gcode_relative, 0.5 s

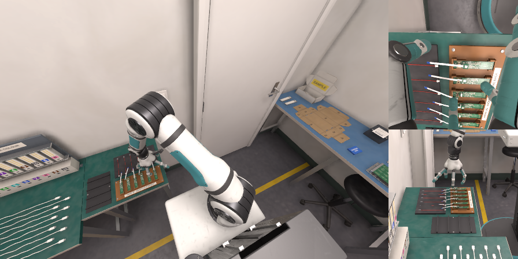R 487 261 878, 5 -7 -100, -60 80 -8, 108, tips 0 -66 147, 113 -37 129, 35 49 147, -35 49 147, -113 -36 129. Base. Camera 12 158 1731, 58 -26 -77, -40 -92 0

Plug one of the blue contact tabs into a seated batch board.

G91 G1 X13.3 Y-0.4 Z2.0 A-2.4 B-2.1 C18.3 S70.3
M100 (thumb) 0.0 12.8 0.0
M100 (middle) -10.3 -14.4 0.1
M100 (ring) 10.2 -14.3 0.1
